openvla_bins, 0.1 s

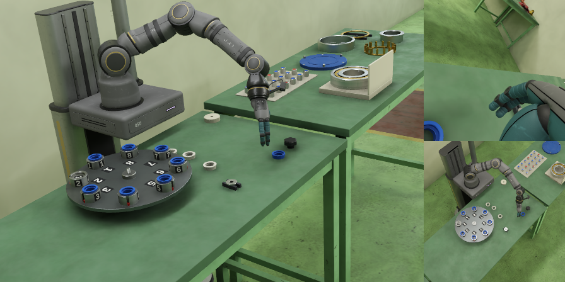R 158 -11 1715, 9 91 41, -7 41 -91, 58, tips 12 4 104, 20 74 105, 6 75 105. Base. Camera 783, -9 -91 -41

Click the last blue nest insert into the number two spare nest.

133 134 133 127 126 127 184 128 128 128 128 128 128 128 128 128 128 128 128
